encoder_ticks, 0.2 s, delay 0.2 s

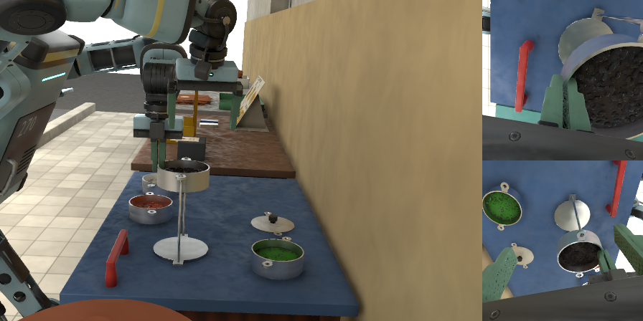R joints -24 139 54 91 132 -79 -62, 514 -236 361, -3 23 -97, -99 -15 0, 110. L joints 126 4 -100 97 101 -79 0, 411 -58 215, 1 0 -100, 100 0 1, 3. Torso joints 432. Base. Camera 527 -1202 540, 7 97 -25, 100 -5 6
1780,3624,2661,3085,3553,1152,1342,110,3487,2094,906,3149,3200,1145,2052,3,432,0,0,2048

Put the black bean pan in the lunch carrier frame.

1781,3624,2661,3085,3553,1152,1342,110,3478,2090,884,3153,3184,1168,2058,0,432,0,0,2048
